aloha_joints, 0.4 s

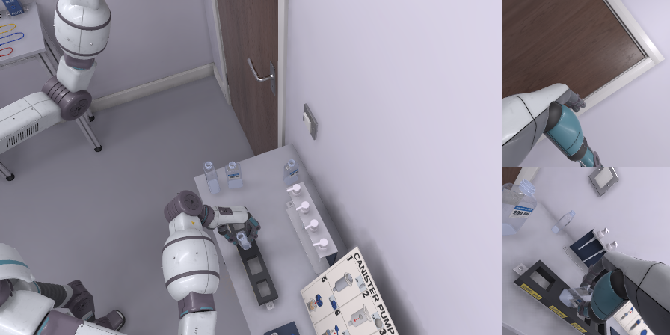R joints 60 56 -70 119 18 -99 72, 610 -327 102, -2 -36 -93, 92 -36 12, 24, tips 22 35 153, 33 79 155, 9 79 154. L joints 76 13 -11 95 46 -66 86, 822 49 768, 30 -96 -1, -96 -30 -2, 119, tips 21 14 152, 30 -130 154, 6 -130 154. Torso joints 557. Camera 312 -804 1458, 31 41 -86, 75 -66 -5
[1.328, 0.219, -0.191, 1.658, 0.802, -1.147, 1.507, 1.00, 0.021, 0.014, 0.152, 0.030, -0.130, 0.154, 0.006, -0.130, 0.154, 1.043, 0.974, -1.214, 2.083, 0.315, -1.724, 1.265, 0.20, 0.022, 0.035, 0.153, 0.033, 0.079, 0.155, 0.009, 0.079, 0.154, 0.557]

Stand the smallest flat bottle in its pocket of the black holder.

[1.329, 0.219, -0.191, 1.659, 0.803, -1.148, 1.507, 1.00, 0.021, 0.013, 0.152, 0.030, -0.130, 0.154, 0.006, -0.130, 0.154, 1.073, 0.911, -1.216, 1.983, 0.398, -1.763, 1.166, 0.08, 0.023, 0.057, 0.147, 0.032, 0.068, 0.152, 0.008, 0.069, 0.150, 0.556]
